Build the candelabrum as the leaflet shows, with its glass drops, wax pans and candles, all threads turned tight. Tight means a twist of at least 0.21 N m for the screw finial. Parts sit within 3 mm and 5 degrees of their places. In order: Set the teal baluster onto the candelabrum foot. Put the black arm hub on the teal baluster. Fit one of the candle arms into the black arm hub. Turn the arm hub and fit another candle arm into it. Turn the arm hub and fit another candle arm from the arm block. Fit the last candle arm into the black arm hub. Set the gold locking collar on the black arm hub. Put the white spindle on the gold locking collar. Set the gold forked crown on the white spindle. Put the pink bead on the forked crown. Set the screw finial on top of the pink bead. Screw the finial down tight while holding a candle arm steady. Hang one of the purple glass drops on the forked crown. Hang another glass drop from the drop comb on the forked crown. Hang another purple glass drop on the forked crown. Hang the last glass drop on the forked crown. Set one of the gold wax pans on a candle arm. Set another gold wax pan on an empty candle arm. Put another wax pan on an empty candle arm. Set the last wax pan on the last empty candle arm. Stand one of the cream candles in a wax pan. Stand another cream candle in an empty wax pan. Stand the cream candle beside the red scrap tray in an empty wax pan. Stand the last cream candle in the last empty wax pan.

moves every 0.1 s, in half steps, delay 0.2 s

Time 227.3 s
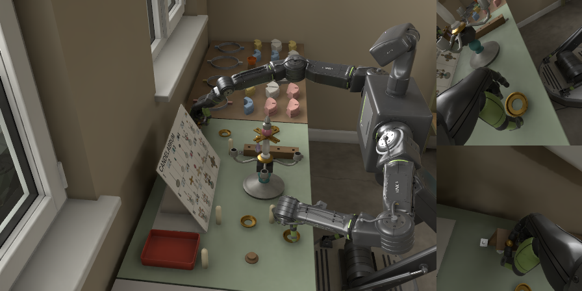C535 R478755652492598484412500547005t517532607i518560608m506543574r490540566l479539560e579693663 L560768511516599501503501400047t515496624i515411625m506456574r490460566l479461560e611706446

Rt501507496i501493496m500500497r500500497l501500497
Rt501510495i502491495
R502496501m500500497r500500497l501501497
R502494501t501508497i502491497m500500497r500500497l501500497
R504492500t500505498i500494498m500500497l500500498
R507492499t500503498i500495498m500500497r500500497l500500498
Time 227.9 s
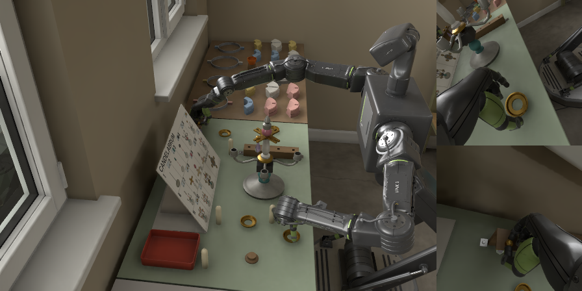C535 R478755652492598484412501547003t518533606i519559607m507543571r490540563l479539557e579693663 L559768511516599501503501400047t515496624i515411625m506456574r490460566l479461560e611706446

R515492501m500500497l500500498
R523494498m500500497r500501497l500501498
R535496497m500500497l500501498e516478530
R544494493e520472535
R543484481500498500500m500501498r499501499l500501499e521466529
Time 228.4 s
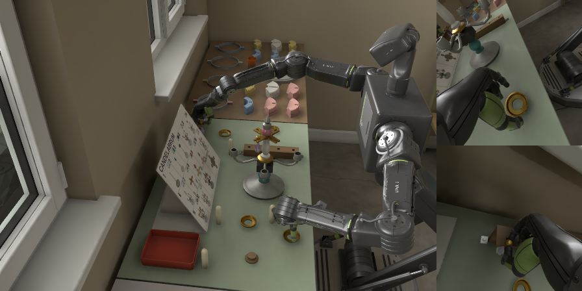C535 R482754651492598484412500547003t518533606i518559608m507544565r490541558l479540553e581691666 L559768511516599501503501400047t515496624i515411625m506456574r490460566l479461560e611706446

R540474464e515470519
R549462444500496500500e515462514
R558452429500494500500r500501499l500501499
R565448425501494498500t500504498
R565448425499494497500t500505498i501493497r500501499
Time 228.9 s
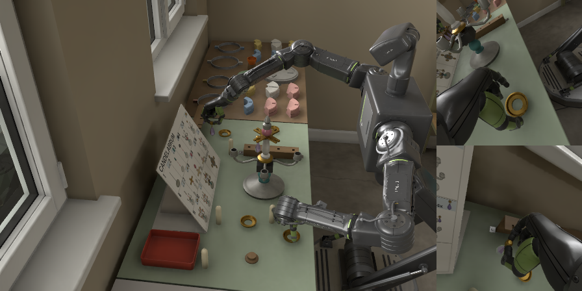C535 R494747641492598484411500545003t518533606i518559608m507545563r490542557l478541551e586682673 L559768511516599501503501400047t515496624i515411625m506456574r490460566l479461560e611706446

R563448424498494499500t500506497i501492496e513458497
R563448424t501507496i502491495e508456488
R566448423501496498500t501509496e506458483
R566448423501494498500t501510495i502490494e505460480
R564448422498494499500e503460477
